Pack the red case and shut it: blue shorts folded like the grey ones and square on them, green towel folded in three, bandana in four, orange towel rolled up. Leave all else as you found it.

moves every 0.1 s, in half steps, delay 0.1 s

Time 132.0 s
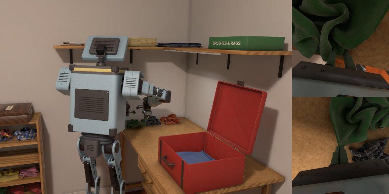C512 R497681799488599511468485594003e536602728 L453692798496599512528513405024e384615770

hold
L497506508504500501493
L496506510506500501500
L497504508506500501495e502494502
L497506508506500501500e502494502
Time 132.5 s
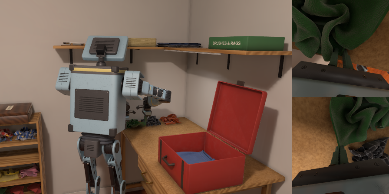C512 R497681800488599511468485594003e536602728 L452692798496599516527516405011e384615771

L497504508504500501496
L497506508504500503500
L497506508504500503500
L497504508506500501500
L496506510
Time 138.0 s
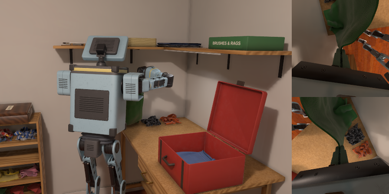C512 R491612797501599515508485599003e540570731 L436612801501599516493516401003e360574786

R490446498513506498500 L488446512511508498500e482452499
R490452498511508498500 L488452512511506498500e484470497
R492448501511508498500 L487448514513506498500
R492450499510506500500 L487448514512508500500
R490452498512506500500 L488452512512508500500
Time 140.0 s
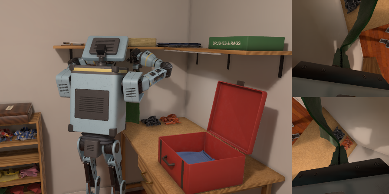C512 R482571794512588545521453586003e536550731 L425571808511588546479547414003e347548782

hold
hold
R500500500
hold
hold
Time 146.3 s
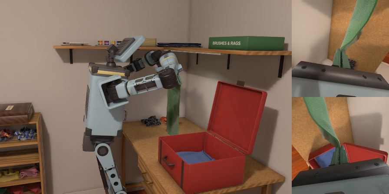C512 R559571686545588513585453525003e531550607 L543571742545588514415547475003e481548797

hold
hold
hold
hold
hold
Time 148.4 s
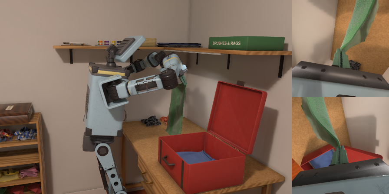C512 R572572690550585515582448524003e533552610 L555572747550585515418552476003e482551796

R546504514502500490500 L545504520504500490500
R546506514503500492500 L545506520503500492500
R548512516503500492500 L545512520501500492500
R550516517504500490500 L547518522502500490500
R550518519504500490500 L549518523504500490500
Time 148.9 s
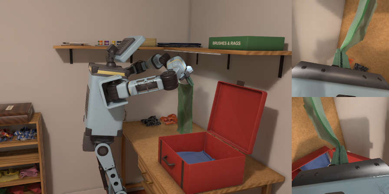C512 R585575694557581517577441523003e534555614 L568575753557581517423559477003e484554795

R548518518503500492500 L547518520503502492500e507508495
R548518518501502492500 L547518520501502492500e505508495
R546518516501500492500 L545518522501500492500
R525524510 L524524512
R504538503500500502500 L504538503500500500500
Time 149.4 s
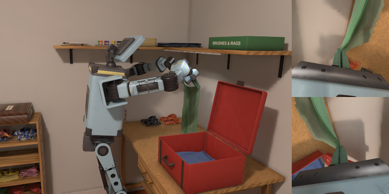C512 R596581698561577518574437522003e535558619 L579581759561577518426563478003e486558794

R494538499 L494538497500500502500
R492538497499500504500 L490538496499500504500
R479538492499500506500 L479538494499500506500
R466532488499500508500 L465532492497500508500
R458532487496500510500 L457532489496500510500
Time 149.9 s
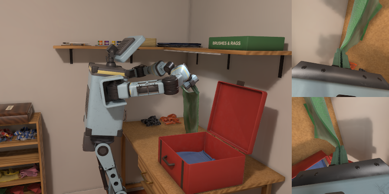C512 R592591697557580517577440523003e536563616 L574592757557580516423560477003e485563797

R457532489496500510500 L458532487498500510500
R459532489498502510500 L457532489498500510500
R460532487498502510500 L457532489498500510500
R460532487496500510500 L457532489496500510500e491506515
R458532487496500510500 L457532489496500510500e490506512
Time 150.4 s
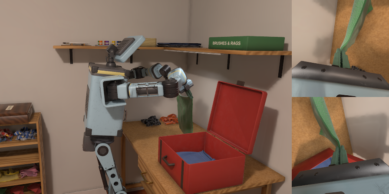C512 R580600693550585514582448524003e535567611 L562601754550585515418552476003e482566801

R457532489498500510500 L457532489498500510500e492510511
R459530489499500508500 L459530489499500508500
R460538487496500510500 L458536487496500510500
R459530489496500510500 L458530487496500510500
R457530489498500510500 L457530489498500510500
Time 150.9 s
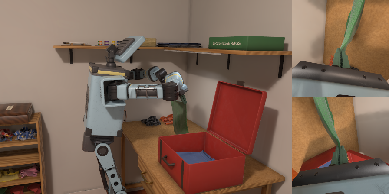C512 R568609690543589513586455525003e535570607 L551609750543589512414545475003e480569804

R458534487498500510500 L457534489498500510500
R460532487496500510500 L457532489496502510500
R460532487496500510500 L457532489496500511500
R459534489496500510500 L461534489498500510500
R461538489497500508500 L461536489498500510500
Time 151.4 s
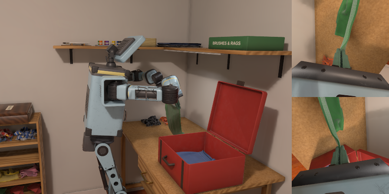C512 R557618687535593510589463526003e534575604 L539619747536593510411537474003e478574806

R463538490499500508500 L461536489496500510500
R463536490498500510500e497510491 L464536488497500508500e495512505
R463536490496500510500 L464536488499500508500
R463536490497500508500 L461536489498500510500
R461536489499500508500 L461536489496500510500
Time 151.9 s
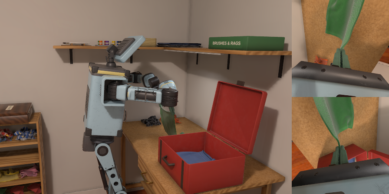C512 R547629684528596508592470527003e533579602 L529629744528596508408530473003e477578807

R461536489499500508500 L461536489496500510500
R463538490496500510500 L461536489499500508500
R463538490496500510500 L461538489499500508500
R463536490499500508500 L463538490496500510500
R464536488499500508500 L463536490496500510500
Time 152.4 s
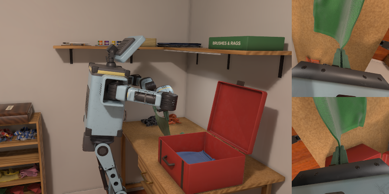C512 R536639681521598506594478528003e532584600 L518639741521598506406522473003e475584808

R462538487497500508500 L461536489499500508500
R461536489497500508500 L461536489499500508500
R461536489496500510500 L462536487496500510500
R465534490499500508500 L465534490497500508500
R479522494499500504500 L477520494
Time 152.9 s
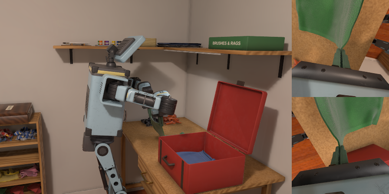C512 R526649678514599504595485528003e531590599 L508649738514599504405514472003e474591808

L492506497500500502500
R498500500500500502500 L500500500
hold
hold
hold
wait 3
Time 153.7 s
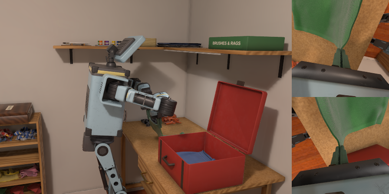C512 R525650677513599504595486528003e531591599 L507650738513599504405514472003e474591808

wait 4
R498486500 L496486499
R494472497 L492472499e504478503
R492464497 L492466499
R492466497 L492466499
R492468497 L494466499
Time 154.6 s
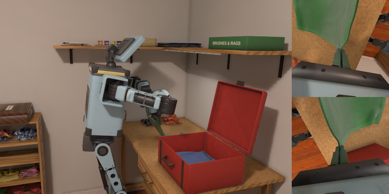C512 R523643677513599504595486528003e531588599 L506643737514599504405514472003e474587808

R494470497 L494470499
R496480499 L496482499
hold
R500500500
L500500500
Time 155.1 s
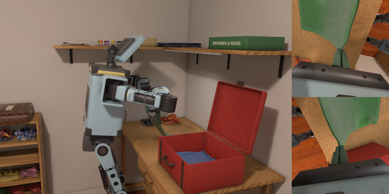C512 R522638676513599504595486528003e532585599 L505639737513599504405514472003e475585809

hold
B494500500
B481500501
L494498499 B468500502
B466500502
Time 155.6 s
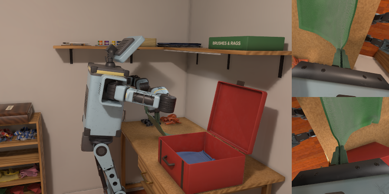C512 R516639675513599504595487528003e525586597 L498639736513599504405513472003e467585807

B475500502
hold
hold
hold
hold
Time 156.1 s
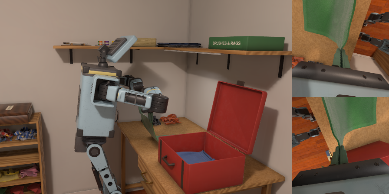C512 R510639673513599504595487528003e519586596 L492639734513599504405513471003e461585805

hold
hold
hold
hold
hold
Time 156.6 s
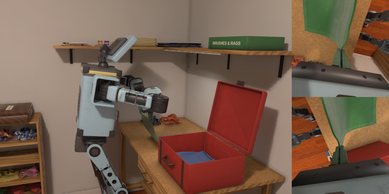C512 R510639673513599504595486528003e519585596 L492639734513599504405514472003e461585805

hold
hold
hold
hold
hold
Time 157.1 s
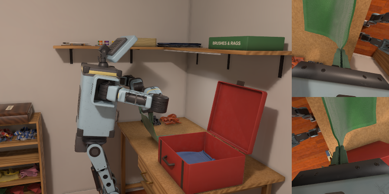C512 R510638673513599504595486528003e519585596 L491638734513599504405514472003e461585805

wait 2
R502520500499500504500 L502520502499500504500
R502540502497500508500 L504538503499500508500
R502546502496500510500 L504546503496500510500
R504542503499500508500 L504544503497500508500
R505540505498500510500 L505540505499500508500
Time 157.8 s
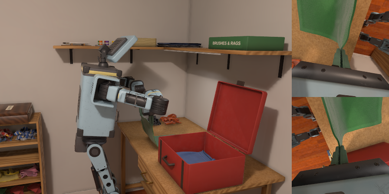C512 R510646674508600502595492529003e519590596 L492646734508600502405508471003e460589805

R507536505498500510500 L507536505498500510500
R509534506496500510500 L509532506496500510500
R511534506497500508500 L509534506496500510500
R509534506499500508500 L511534506497500508500
R511532506498500510500 L511532506497500508500
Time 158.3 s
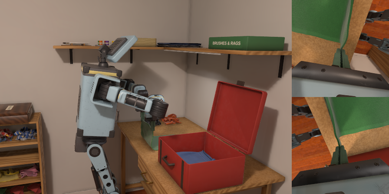C512 R512656675500600500596500529003e518595599 L494656736500600500404499471003e459594804

R519528507498500512500 L517528507496500510500
R525524508496500511500 L525526508498500512500
R529524509496500511500 L529526507498500512500
R529524507498500512500 L529524507496500511500
R527524507498500512500 L529524509496500511500
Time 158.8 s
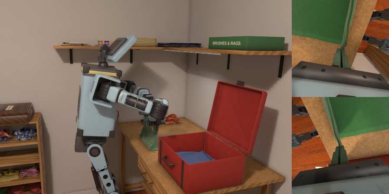C512 R519664677489599497595511528003e519598604 L500664738490599497405489472003e462598800

R527524509496500511500 L529524509496500511500
R529526509496500511500 L529526509496500513500
R531528509496500513500 L531528509496500513500
R533530510495500515500 L533530510496500513500
R533528510496500513500 L533530510498500514500
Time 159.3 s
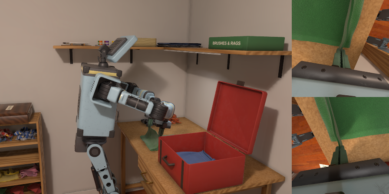C512 R527672680477597493593524528003e519602612 L509671741477597493407476472003e466601794

R533528510496500513500 L533530510498500514500
R531530507496500513500 L533532510496500513500
R529532507497500516500 L529534509495500515500
R527534509497500516500 L527534507495500515500
R525536508496500513500 L527536507498500514500
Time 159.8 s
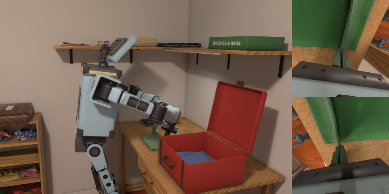C512 R536680682463592490589538527003e518606627 L518680743463592489411462474003e473606780

R523534508496500513500 L523534508498500514500
R513520504 L513520504
R504506501498500502500
hold
hold
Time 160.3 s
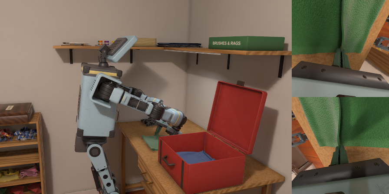C512 R539686684457589487585545526003e515608638 L522686744457589487414455475003e476609770

hold
hold
R502498500500500500510 L500500500500500500510
R502498500500500500508 L502498500500500500508
R502498500
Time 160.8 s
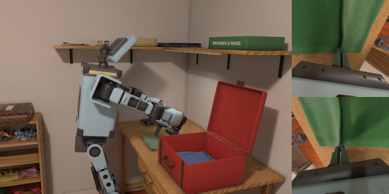C512 R540686684457589487585545526013e516608638 L522686744457589487414455474011e476609770

R502498500500500500505 L502498500500500502505
R502498500 L502498500
R504496501500500500509 L504496501500500498512
R510480504503500494500 L510480504501500492500
R515464507504500487509 L515464507502500488509e498472536
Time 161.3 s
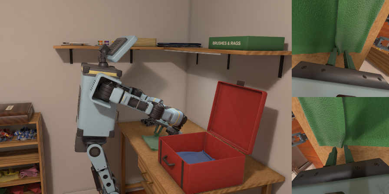C512 R541685684457589487586545526025e516607637 L522685744457590487414456474024e476608772

R520456503505500485500 L519456505505500485500
R522460504505500485500 L521460506505500485503
R535470510505502483500 L535470510505500483500
R548478516506502479505 L551476513506500479503
R554480517506500477500 L555480513506500477500
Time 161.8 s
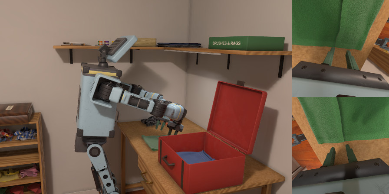C512 R548675686472596492592529527038e520600631 L530675747472596492408471473039e477600778

R554482517506498477503 L555482513508500477503
R554480517508500477500 L555482513508500477500
R548482514508500479500 L551482513506500479500
R531488509504500487500 L533488510502500486500
R511496504501500494500 L511496504501500494500
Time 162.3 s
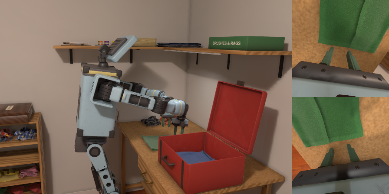C512 R562669690492600498595508529042e521596632 L544670750492600498404492472042e478597777

hold
hold
L500498500
R500498500 L500496500
Re510500491 Le506496513
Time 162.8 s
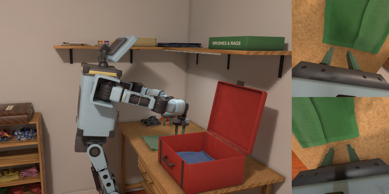C512 R563669691493600498596507529042e521596632 L545669751493600498404493472042e478597778

R500498500e519504483 L500498500e508500524
R500500500e524512480 L500500500e509510530
R504492501500500498500e524512478 L504492501500500498500e509512532
R502492500e524516478 Le509516532
Re526522478 Le511520532
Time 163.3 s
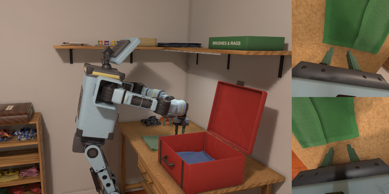C512 R563669691494600498596506529042e527600627 L545669751494600498404493471042e480599785

Re528524480 Le513524533
Re527528482 Le513526531
Re525528484 Le514528527
R500498500e522530488 Le512530524
Re520530489 Le511530520
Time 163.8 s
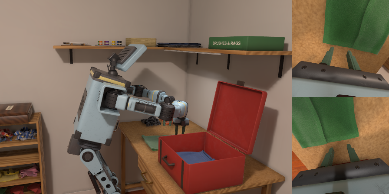C512 R562669691494600498596506529042e533608622 L545669751494600498404494471042e484607793

Re517530493 Le509528516
R500500500e515528494 L500500500e510528514
Re513528496 Le508528512
Re513528498 Le509528510
R500500500e511526498 L500500500e509524508
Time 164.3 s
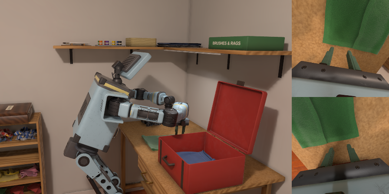C512 R562669691494600498596506529042e537616620 L545669751494600498404494471042e486615797

R500502500e510526500 L500502500e509524506
Re508522499 Le508522503
Re506518501 L500502500e506518503
R500502500e506512501 Le504514503
Re504510501 Le504510501
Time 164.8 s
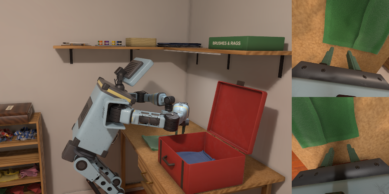C512 R563669691494600498596506528042e540621619 L545669751494600498404494471042e487621798

L500504500500500502500
Re502504502 Le502504500
hold
hold
hold
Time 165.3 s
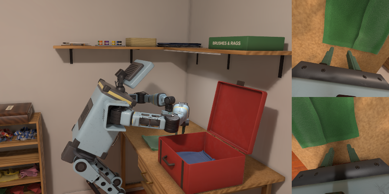C512 R563669691494600498596506528042e540622619 L545669751493600498404493471042e488622798

hold
R502506502500500502500 L502504500
R515518507 L513518504
R528532513500500502497 L527534511500500502497
R536542516499500504500 L534540514
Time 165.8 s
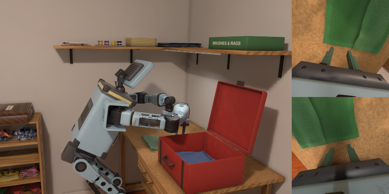C512 R565672692493600498596507528042e540624622 L547672751493600498404493471042e489623797

R537542519 L536540512500502502500
R537540519500502502500 L534540512
R536538516 L533540512500500502497
R536540516500500502500 L533540512
R534540514500500502497 L533538512
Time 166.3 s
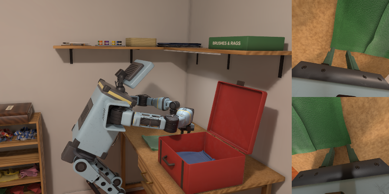C512 R575683697490599497596510528039e539627634 L556683755490599497405490472036e493628789

R521530510 L519530509
R508522503 L506522503
R500518500 L500518500500500500500
R498518500 L500520498
R500520500 L500520500
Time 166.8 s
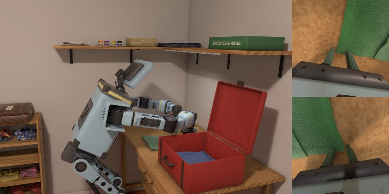C512 R579690698489599497595511528036e538630638 L560690756490599497405490472036e494631786

R500520500 L500518500
L500510500
hold
hold
hold
hold
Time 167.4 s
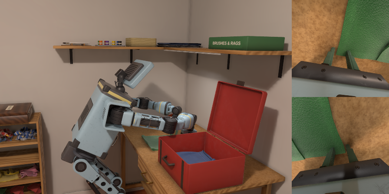C512 R579693698489599497595511528036e538631638 L560692756490600497404490472035e494631786

R502500500
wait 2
R502506500501500496500 L500508500501500496500
R502508500501500492497 L500506500501500492497
R500506500 L498506500
R498506500500500498496 L498506500500500500496
R498504500500500500500
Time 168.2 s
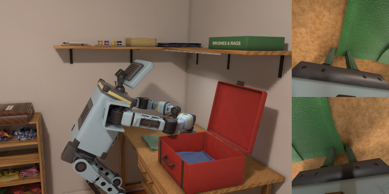C512 R578693698493600498596507528029e538632636 L559692756494600498404493472029e493632788

R498504500500500502495 L500506500500500502494
R498504500499500504500 L498506500
R498506500499500504497 L500506500500500502497
L498506500
R496504499500500502495 L498506500500500502494
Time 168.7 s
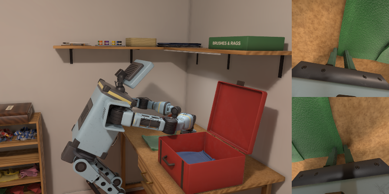C512 R578693698491600498596509528022e538632637 L559692756492600498404491472022e493632788

R496504499499500504500 L496506499499500504500
R496506499497500504496 L494506499499500504496
R494504499497498506500 L494506499499500504500
R492504499499498506495 L494506499499500506495
R494504499499500506500 L494506499499500508500
